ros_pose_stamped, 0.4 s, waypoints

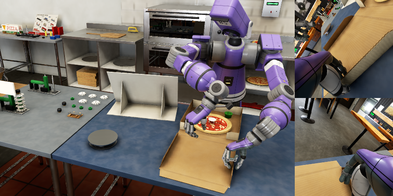R 625 -178 970, 0 0 -100, 54 -84 0, 47, tips -18 -19 111, 20 41 116, 5 43 114, -10 38 100. L 636 -5 853, 29 -5 -96, 18 98 1, 16, tips 15 -31 125, 24 -63 125, 6 -62 126, -10 -40 66. Base. Camera 1591 -199 1570, -90 -17 -41, -20 98 1
right_pose: {position: {x: 0.6248, y: -0.1776, z: 0.9704}, orientation: {x: 0.960, y: 0.279, z: 0.000, w: 0.001}}
right_gripper: {position: 0.0467}
right_thumb: {thumb_x: -0.0183, thumb_y: -0.0193, thumb_z: 0.1115}
right_index: {index_x: 0.0199, index_y: 0.0414, index_z: 0.1158}
right_middle: {middle_x: 0.0054, middle_y: 0.0434, middle_z: 0.1143}
right_ring: {ring_x: -0.0098, ring_y: 0.0381, ring_z: 0.1004}
left_pose: {position: {x: 0.6357, y: -0.0049, z: 0.8526}, orientation: {x: 0.091, y: 0.985, z: -0.010, w: 0.148}}
left_gripper: {position: 0.0162}
left_thumb: {thumb_x: 0.0150, thumb_y: -0.0311, thumb_z: 0.1245}
left_index: {index_x: 0.0235, index_y: -0.0627, index_z: 0.1254}
left_middle: {middle_x: 0.0061, middle_y: -0.0619, middle_z: 0.1256}
left_ring: {ring_x: -0.0100, ring_y: -0.0402, ring_z: 0.0662}
base: {forward: 0.0000, left: 0.0000, turn_left: 0.000}

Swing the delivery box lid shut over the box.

right_pose: {position: {x: 0.6249, y: -0.1776, z: 0.9703}, orientation: {x: 0.960, y: 0.279, z: 0.000, w: 0.001}}
right_gripper: {position: 0.0466}
right_thumb: {thumb_x: -0.0185, thumb_y: -0.0217, thumb_z: 0.1094}
right_index: {index_x: 0.0199, index_y: 0.0418, index_z: 0.1160}
right_middle: {middle_x: 0.0053, middle_y: 0.0431, middle_z: 0.1141}
right_ring: {ring_x: -0.0108, ring_y: 0.0409, ring_z: 0.1089}
left_pose: {position: {x: 0.6356, y: -0.0050, z: 0.8526}, orientation: {x: 0.091, y: 0.985, z: -0.010, w: 0.148}}
left_gripper: {position: 0.0009}
left_thumb: {thumb_x: 0.0151, thumb_y: -0.0386, thumb_z: 0.1246}
left_index: {index_x: 0.0236, index_y: -0.0547, index_z: 0.1255}
left_middle: {middle_x: 0.0061, middle_y: -0.0521, middle_z: 0.1257}
left_ring: {ring_x: -0.0099, ring_y: -0.0402, ring_z: 0.0663}
